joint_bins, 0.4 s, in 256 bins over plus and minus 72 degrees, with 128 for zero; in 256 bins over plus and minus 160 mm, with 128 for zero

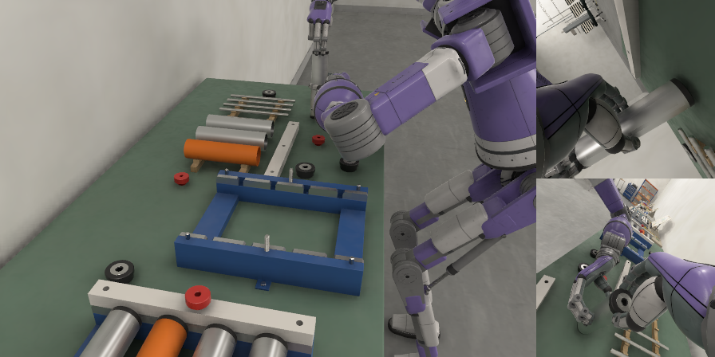R joints 145 67 -111 114 -43 57 123, 423 -150 1001, 0 18 -98, 1 98 18, 39, tips 16 21 124, 24 74 125, 6 75 125, -10 43 56. L joints 88 37 -88 121 46 -9 -77, 415 -130 902, 70 -69 -16, 71 70 11, 42, tips 16 -17 124, 21 -74 125, 5 -74 125, -12 -74 121. Torso joints 367. Base. Camera 299 1169 1345, 18 -84 -51, -98 -21 1

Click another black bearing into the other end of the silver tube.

126 128 127 129 127 126 127 62 128 129 127 127 126 127 128 127 128 128 128 128 128 128 128 128 128 128 128 71 128 128 128 128 128 128 128 128 128 128 128 128 128 128 128 128
